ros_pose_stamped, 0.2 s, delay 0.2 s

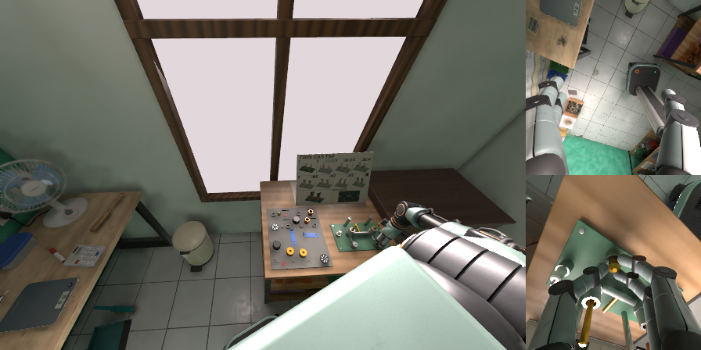R 202 -681 55, -2 6 -100, -26 96 6, 8, tips 0 -15 145, 12 14 147, -12 7 147. L 389 452 521, 1 -1 -100, 0 -100 1, 126, tips 0 75 145, 12 -74 147, -12 -74 147. Base. Head -26 46. Camera 125 -35 862, 63 -30 -72, -43 -90 0
right_pose: {position: {x: 0.2017, y: -0.6815, z: 0.0553}, orientation: {x: 0.134, y: -0.991, z: -0.030, w: 0.006}}
right_gripper: {position: 0.0084}
right_thumb: {thumb_x: 0.0000, thumb_y: -0.0150, thumb_z: 0.1453}
right_index: {index_x: 0.0115, index_y: 0.0138, index_z: 0.1469}
right_middle: {middle_x: -0.0115, middle_y: 0.0072, middle_z: 0.1470}
left_pose: {position: {x: 0.3888, y: 0.4521, z: 0.5210}, orientation: {x: 1.000, y: 0.000, z: 0.006, w: 0.004}}
left_gripper: {position: 0.1261}
left_thumb: {thumb_x: 0.0000, thumb_y: 0.0751, thumb_z: 0.1454}
left_index: {index_x: 0.0115, index_y: -0.0741, index_z: 0.1465}
left_middle: {middle_x: -0.0115, middle_y: -0.0741, middle_z: 0.1465}
base: {forward: 0.0000, left: 0.0000, turn_left: 0.000}
head: {pan: -0.449, tilt: 0.801}

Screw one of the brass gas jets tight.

right_pose: {position: {x: 0.1990, y: -0.6825, z: 0.0551}, orientation: {x: -0.301, y: -0.953, z: -0.029, w: -0.006}}
right_gripper: {position: 0.0000}
right_thumb: {thumb_x: 0.0000, thumb_y: -0.0022, thumb_z: 0.1401}
right_index: {index_x: 0.0115, index_y: 0.0026, index_z: 0.1427}
right_middle: {middle_x: -0.0115, middle_y: -0.0005, middle_z: 0.1429}
left_pose: {position: {x: 0.3886, y: 0.4517, z: 0.5214}, orientation: {x: 1.000, y: 0.000, z: 0.007, w: 0.004}}
base: {forward: -0.0001, left: -0.0001, turn_left: 0.000}
